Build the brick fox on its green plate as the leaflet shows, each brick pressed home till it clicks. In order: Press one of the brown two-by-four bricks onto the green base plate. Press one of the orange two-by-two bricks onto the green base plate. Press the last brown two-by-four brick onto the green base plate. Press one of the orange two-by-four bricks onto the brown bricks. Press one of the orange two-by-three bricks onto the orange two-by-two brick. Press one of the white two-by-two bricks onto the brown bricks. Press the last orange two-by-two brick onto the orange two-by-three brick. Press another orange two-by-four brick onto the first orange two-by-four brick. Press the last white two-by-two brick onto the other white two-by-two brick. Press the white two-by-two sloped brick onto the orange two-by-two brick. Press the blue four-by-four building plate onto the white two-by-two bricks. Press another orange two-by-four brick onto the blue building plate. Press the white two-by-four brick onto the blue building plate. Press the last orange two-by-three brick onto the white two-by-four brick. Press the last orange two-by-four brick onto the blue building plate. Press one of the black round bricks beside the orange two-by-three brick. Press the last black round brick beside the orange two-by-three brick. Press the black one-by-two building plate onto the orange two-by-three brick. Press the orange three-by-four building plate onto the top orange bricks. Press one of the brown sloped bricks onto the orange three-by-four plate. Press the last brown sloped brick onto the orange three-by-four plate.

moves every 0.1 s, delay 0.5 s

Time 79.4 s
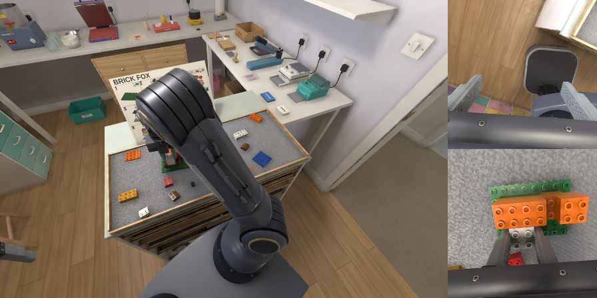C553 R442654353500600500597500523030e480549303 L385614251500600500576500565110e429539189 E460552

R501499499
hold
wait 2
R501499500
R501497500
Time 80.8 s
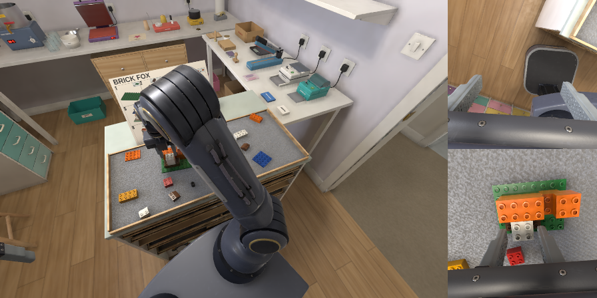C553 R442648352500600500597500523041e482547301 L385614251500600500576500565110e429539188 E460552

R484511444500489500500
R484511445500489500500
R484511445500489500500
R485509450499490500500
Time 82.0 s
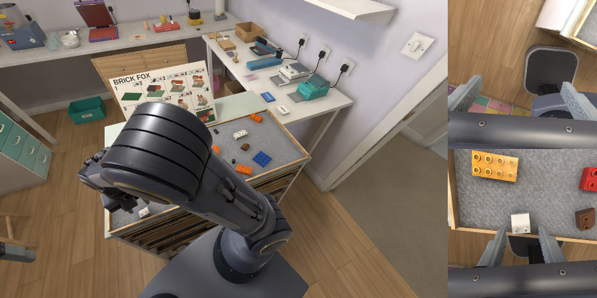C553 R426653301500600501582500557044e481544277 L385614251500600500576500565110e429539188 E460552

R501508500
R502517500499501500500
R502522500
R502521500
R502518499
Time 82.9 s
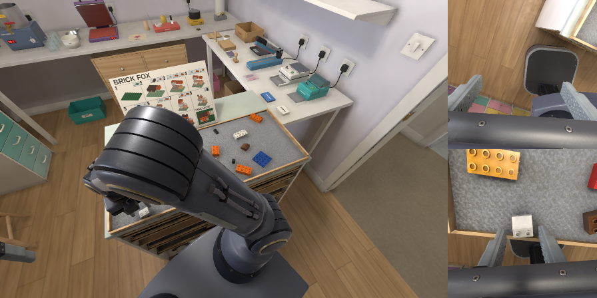C553 R426659301500600500583500556044e478546278 L385614251500600500576500565110e429539188 E460552

R501499500500500501460
R501500500500500500469
hold
hold
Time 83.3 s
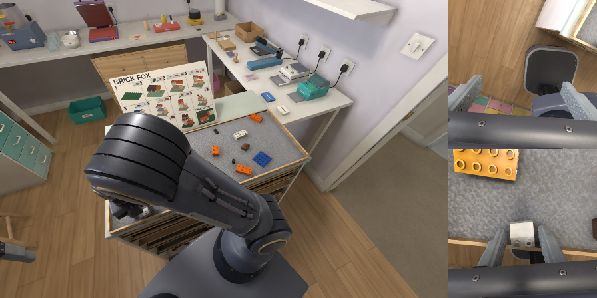C553 R426666301500600500583500556044e474549278 L385614251500600500576500565110e429539188 E460552

hold
R502493500
R502485501
R504474505500504501500e516490496
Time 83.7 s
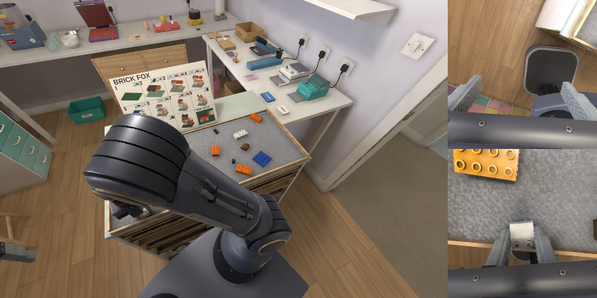C553 R426666301500600500583500556030e474549278 L385614251500600500576500565110e429539188 E460552

R507468512500511501500
R513471524499522500500
R519477537500532500500
R522485545500538500500
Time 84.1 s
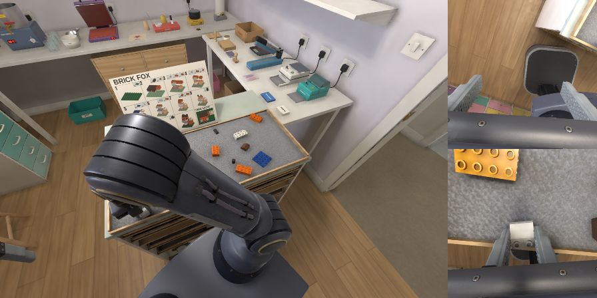C553 R426664301500600500583499556030e474548278 L385614251500600500576500565110e429539188 E460552

R523490546500540500500
R523492546500540500500
R523492544500540499500
R523492545500541500500e491505508
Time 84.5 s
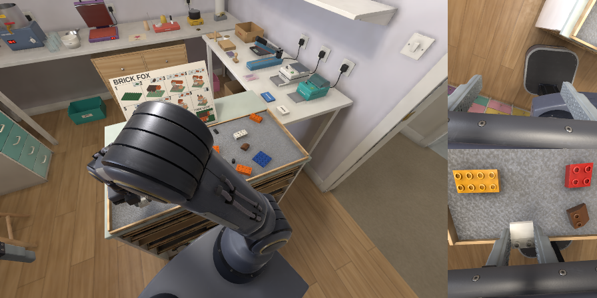C553 R430652308500600500593500536030e481544278 L385614251500600500576500565110e429539189 E460552

R523493546501540500500
R523493545501539500500
R522492545500539500500
R522493544500538500500
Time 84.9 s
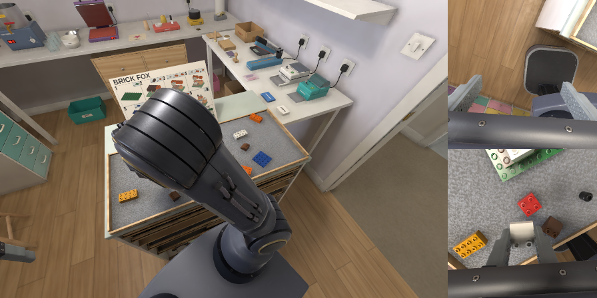C553 R439648327500600500598500479030e483543282 L385614251500600500576500565110e429539188 E460552

R521495541500536500500
R517501532500529500500
R511506521501519500500
R506505511501509500500
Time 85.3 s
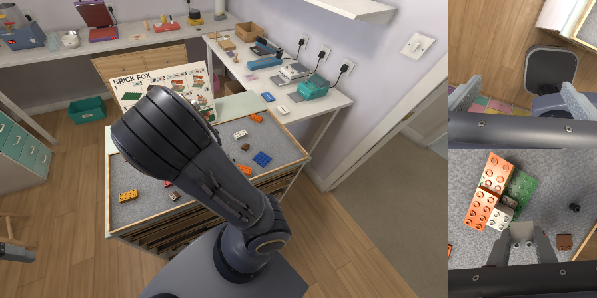C553 R448645347500600500569500427030e479545286 L385614251500600500576500565110e429539188 E460552

R503501503500503500500
R501499499500500500500
hold
R501501499
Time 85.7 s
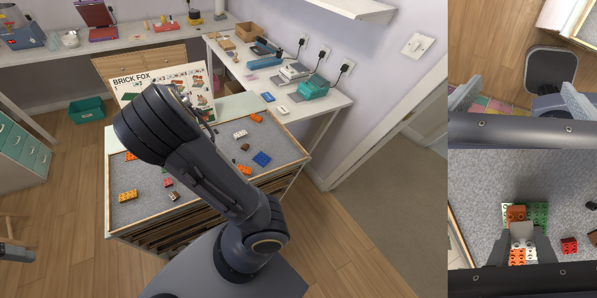C553 R455644362500600499528499404030e475549294 L385614251500600500576500565110e429539188 E460552

R501507499
R501512498
R502510499
R502505501
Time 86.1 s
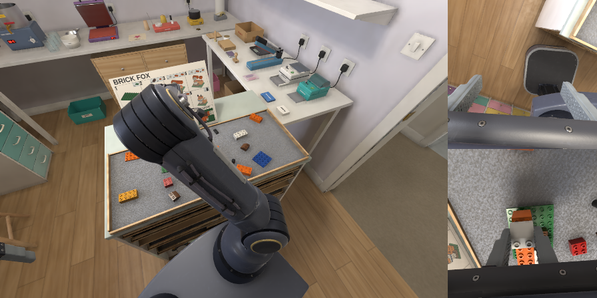C553 R456645364500600500523500403030e473551296 L385614251500600500576500565110e429539188 E460552

R501502501
R499502501
R499502500
R500502498
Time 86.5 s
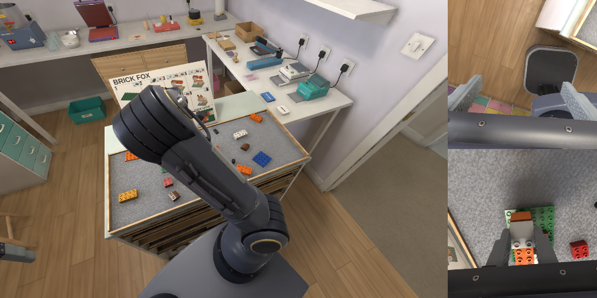C553 R456649364500600500523500403030e473552297 L385614251500600500576500565110e429539188 E460552

R501503498
R502506498
R502508499
R502509499
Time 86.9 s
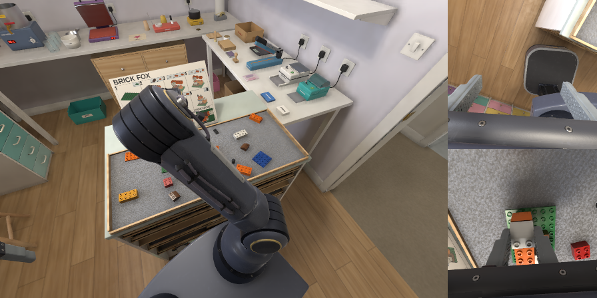C553 R456649364500600500523500403030e472552298 L385614251500600500576500565110e429539188 E460552

R501508499
hold
hold
R501504499
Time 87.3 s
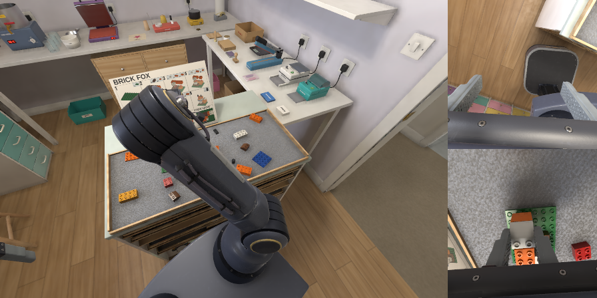C553 R456650364500600501523501403030e472552298 L385614251500600500576500565110e429539188 E460552

R501500499500500500511
R501499499
hold
hold
hold
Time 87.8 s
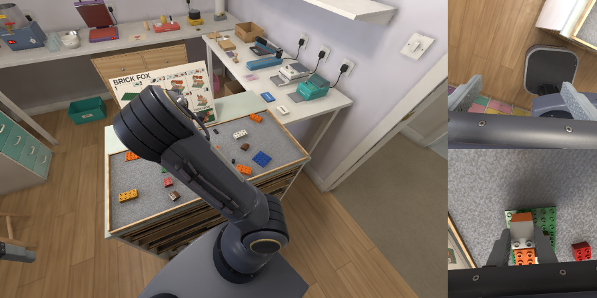C553 R456650364500600500523500403030e472552298 L385614251500600500576500565110e429539189 E460552

hold
R501497500
R501487500
R503476500e505495492
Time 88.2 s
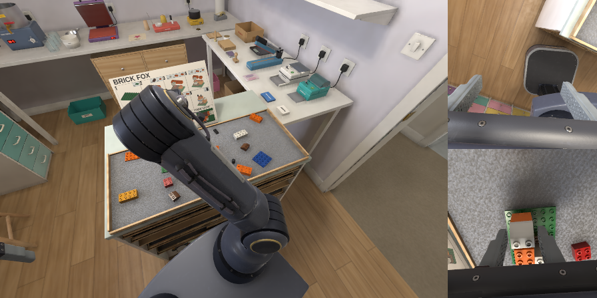C553 R456650364500600500523500403041e472552298 L385614251500600500576500565110e429539188 E460552

R508468499500499500500
R517467498500497500530
R536478498500493500500
R553492497500490500500
R562503497500489500500
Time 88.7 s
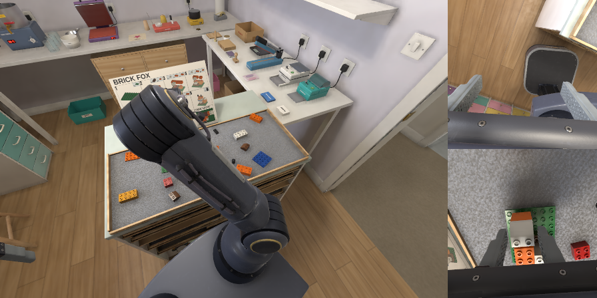C553 R456648364500600500523500403041e473551297 L385614251500600500576500565110e429539188 E460552

R563509497500488500500
R562514497500488499500
R562516496500488499500
R561516496500488499500
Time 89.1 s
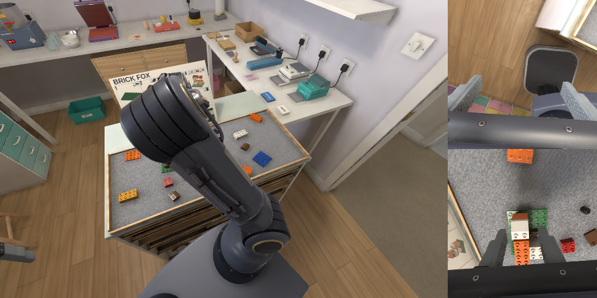C553 R464635364500600500528500404050e481546294 L385613251500600500576500565110e430539188 E460552

R560515496500488500500
R562516497500488500500
R561516497500488500500
R560516496500489499500
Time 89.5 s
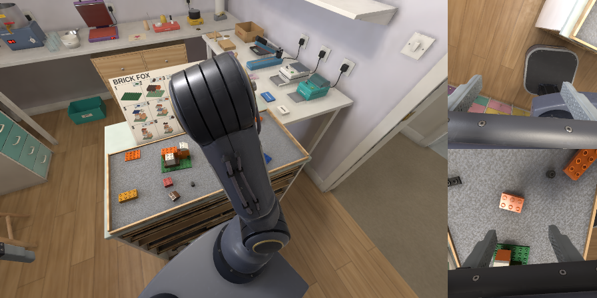C553 R489639363500600500544501410071e497539296 L385613251500600500576500565110e429539188 E460552

R555515496500490499500
R543511497500492499500
R531507498500494500500
R515503499
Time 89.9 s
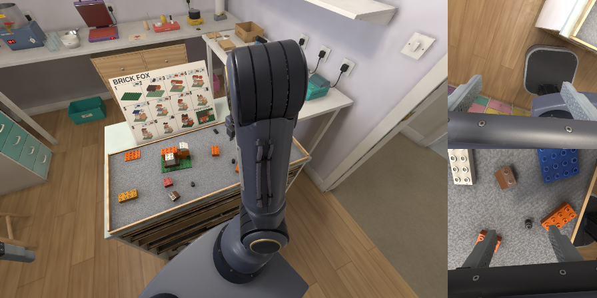C553 R514646361499600500559501419071e513537301 L385613251500600500576500565110e429539188 E460552

R505501500500499499500
hold
hold
R499508500
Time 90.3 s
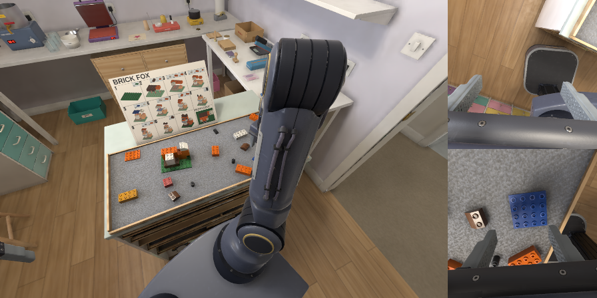C553 R537652360500600500570500429071e525538306 L384613251500600500576500565110e429539188 E460552

R498517501
R499522501
R500521500
R500518499
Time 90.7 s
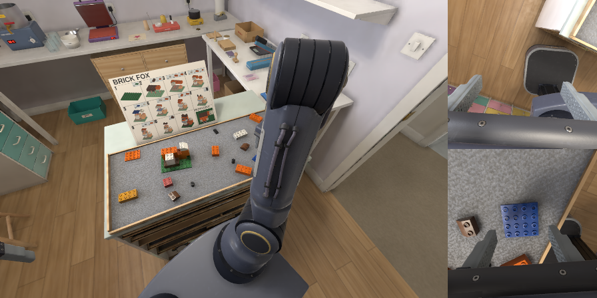C553 R541653360500600500573500431071e526538307 L385613251500600500576500565110e429539188 E460552

R500513498501500501460
R500507499501500501460
R501503500500500500460
hold
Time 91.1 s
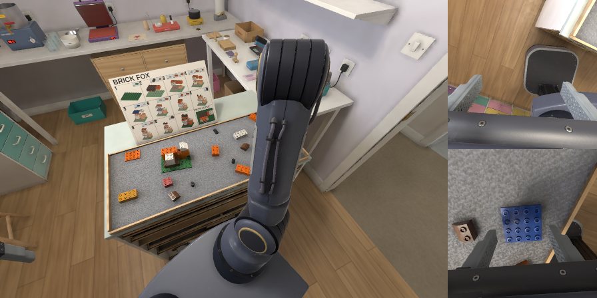C553 R540659360500600500572499431071e523541313 L385613251500600500576500565110e429539188 E460552

R500500499500500500460
R500500499501500500490
R500500499500500500490
R500500499500500500490
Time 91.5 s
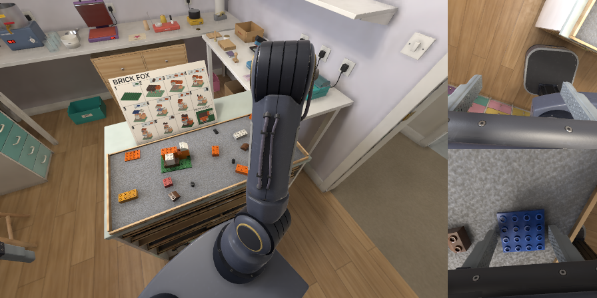C553 R540665360500600500572500431071e522543318 L385613251500600500576500565110e429539188 E460552

hold
hold
hold
hold
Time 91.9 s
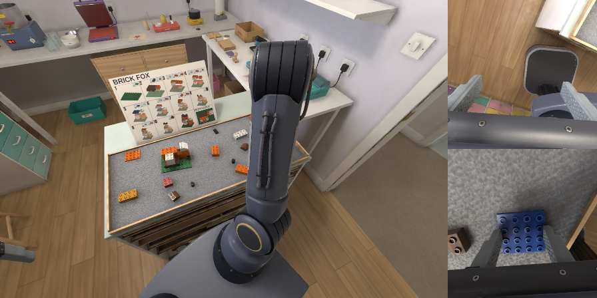C553 R540665360500600500572500431057e521543319 L385613251500600500576500565110e429539188 E460552

R500493499
R498485499
R489476499500497500500
R476471499500493500500
R460473498500488500500e499489473
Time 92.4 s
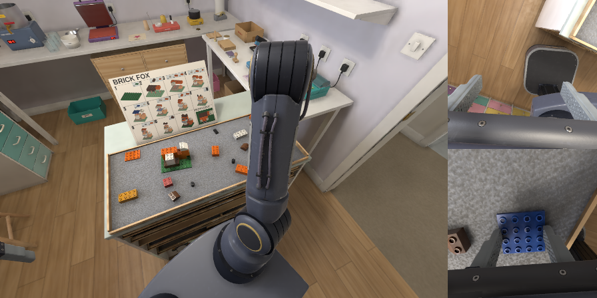C553 R540665360500600500572500431056e521543319 L385613251500600500576500565110e429539188 E460552

R448478497500485500500e493492478
R442483496500483500500
R439486497500482500500
R438487497500482501500
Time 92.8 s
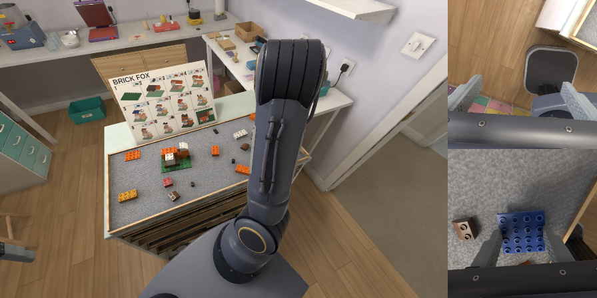C553 R537658360500600500575500433056e522540313 L385613251500600500576500565110e429539188 E460552

R440488497500483501500
R439487497500483501500
R440488497500483500500
R440488497500482500500
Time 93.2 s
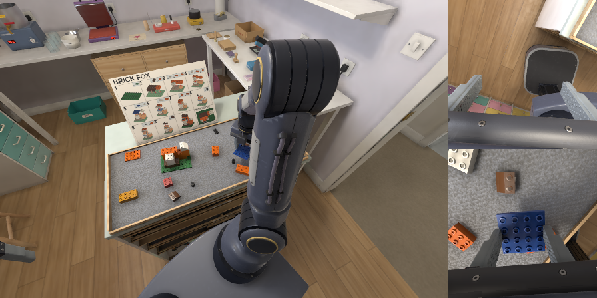C553 R515649359500600500588500452056e520537303 L385614251500600500576500565110e429539188 E460552

R441488497500482501500
R441488497499483501500
R439490497500483501500
R441495497500483501500e465512501
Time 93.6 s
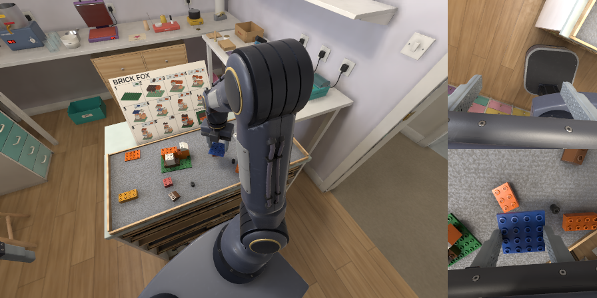C553 R489644359500600500597500475056e512537301 L385614251500600500576500565110e429539188 E460552

R447500497500484500500e466514503
R460507498500488500500e473513505
R477512499500493501500e483510506
R491509499
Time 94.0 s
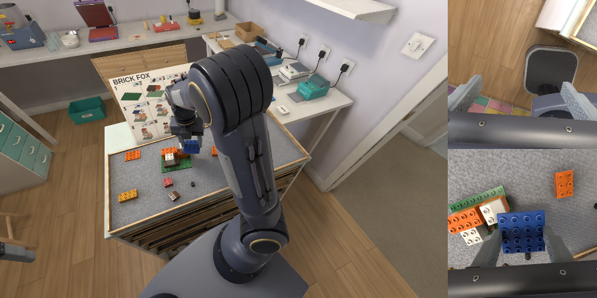C553 R463639358500600500600500501056e500539301 L385614251500600500576500565110e429539188 E460552

hold
hold
hold
hold
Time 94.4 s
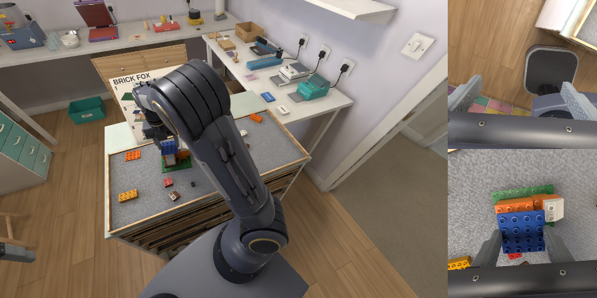C553 R443641357501600500598499521056e487545302 L385614251500600500576500565110e430539188 E460552

hold
R501507501500499500500
R501514501
R501515500
R501510499
R502505500
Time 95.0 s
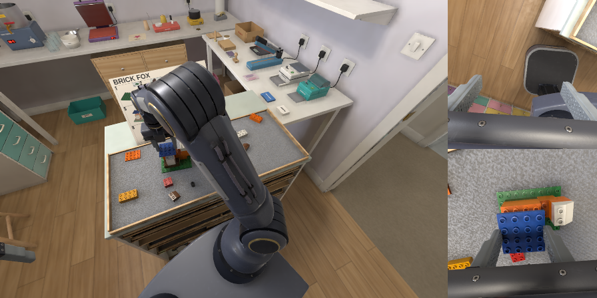C553 R441643356500600500597500522056e484546303 L385614251500600500576500565110e429539188 E460552

R502502501
R501501501
R499501501
R499501500
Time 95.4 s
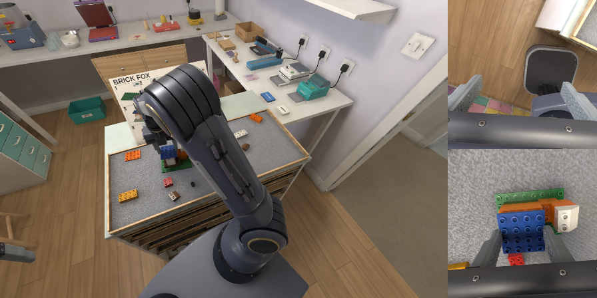C553 R441648357500600500597500523056e483547304 L385614251500600500576500565110e429539188 E460552

R499501498
R501504498
R502508499
R502514499
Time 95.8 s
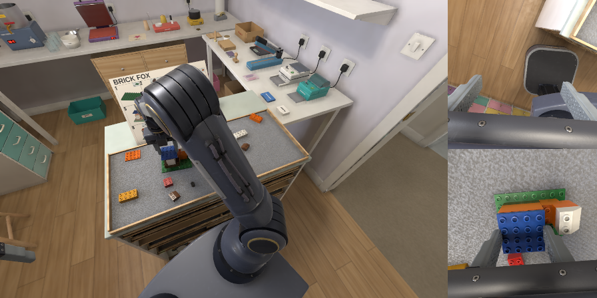C553 R441649357500600500597500523056e482548305 L385614251500600500576500565110e429539188 E460552

R501518499
R501518499
hold
hold
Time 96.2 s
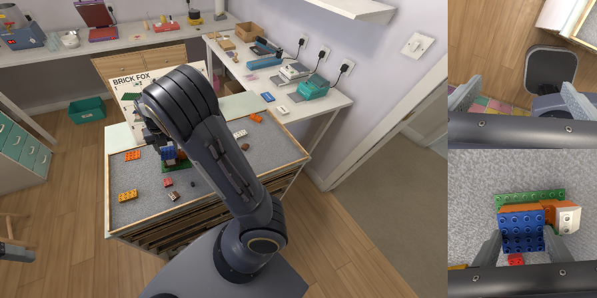C553 R441649357500600500597500523056e482548305 L385614251500600500576500565110e429539188 E460552

R501508499
R501500499499500500511
R501499499
hold
R501499499
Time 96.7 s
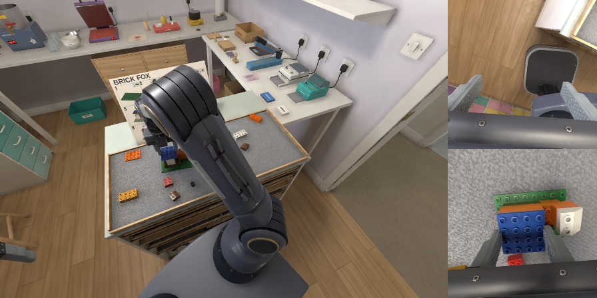C552 R441650358500600501597500523057e481549306 L385614251500600500576500565110e429539189 E460552

hold
hold
R501498500
R501492500
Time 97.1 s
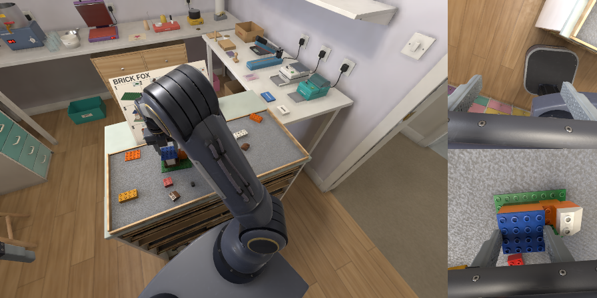C553 R441649357500600500597500523057e482548305 L385614251500600500576500565110e429539188 E460552

R501485500
R502477499
R506473499500498500478
R522480497500492500500
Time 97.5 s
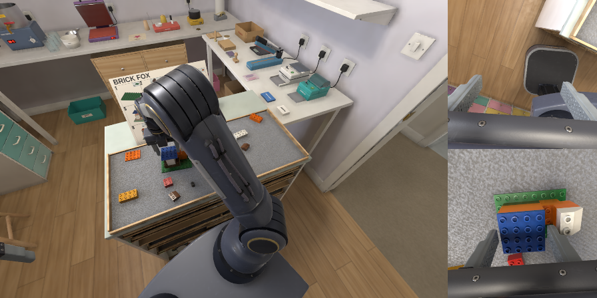C553 R441649357500600500597500523068e482548305 L385614251500600500576500565110e429539188 E460552

R539490494500485500500
R553502491500480500500
R558509490500479500500e542487498
R561512490500478500500
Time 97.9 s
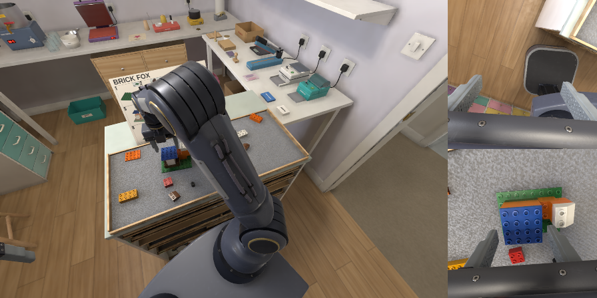C553 R442642357500600500597500523068e484546304 L385614251500600500576500565110e429539188 E460552

R560512490500477499500
R562513490500477499500
R560513490500478500500
R561513490500478500500
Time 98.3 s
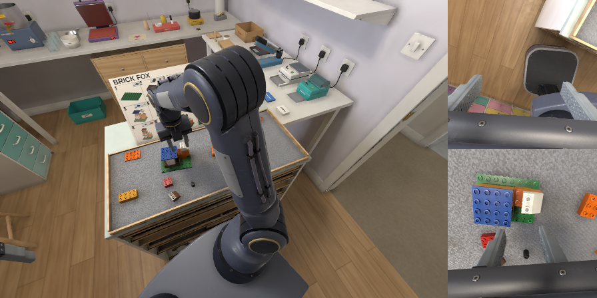C553 R458640354500600500589501545046e498540303 L385614251500600500576500565110e429539188 E460552

R560513490500478499500
R559512490500478499500
R556512490500479500500
R544509493501483500500
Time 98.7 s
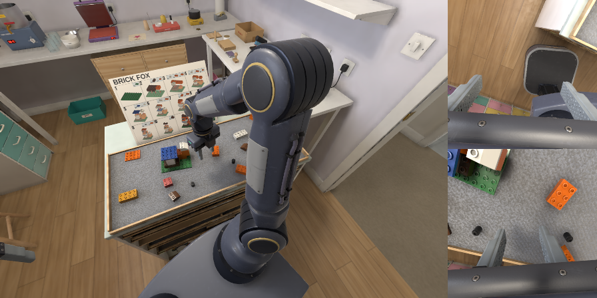C553 R484645350500600500570500572046e518537302 L385614251500600500576500565110e429539188 E460552

R530506495501489499500
R515502498500494499500
R505500499
hold
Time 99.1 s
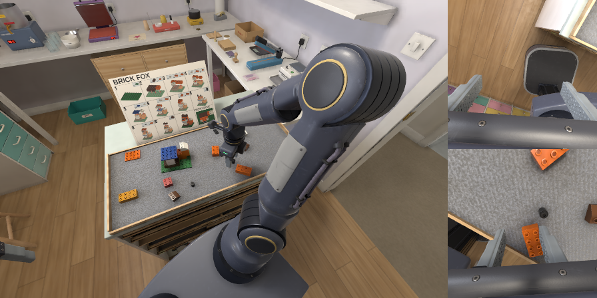C553 R509651346499600500543501590046e538538300 L385614251500600500576500565110e429539188 E460552

hold
R498509500
R497517501500501500500
R498522501
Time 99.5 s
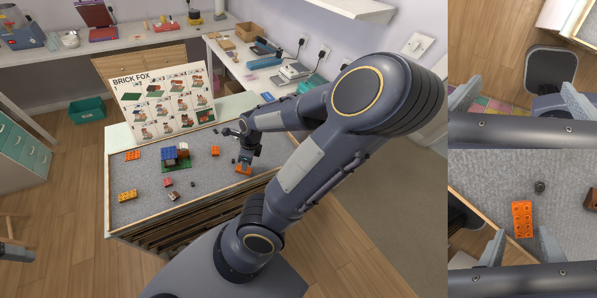C553 R519653344499600500530500595046e548539296 L385613251500600500576500565110e429539188 E460552

R500521501
R501518500
R501513500501500500460
R500508499501500500460
R500504499500500500460
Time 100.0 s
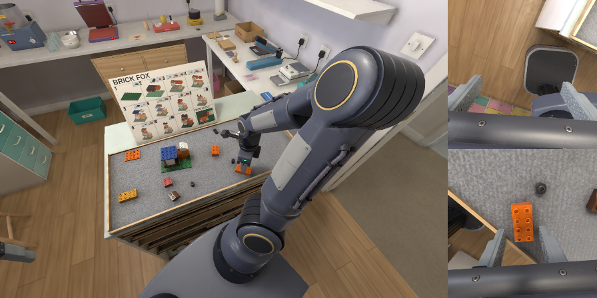C553 R518657345500600499530501595046e540538300 L385613251500600500576500565110e429539188 E460552

R501501499500500500461
hold
hold
hold
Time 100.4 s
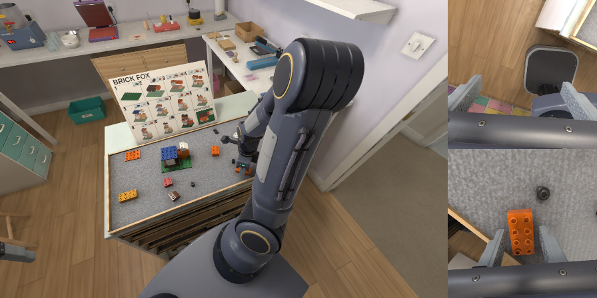C553 R519664345500600500531500595046e529538307 L385614251500600500576500565110e429539188 E460552

hold
hold
hold
R501494500
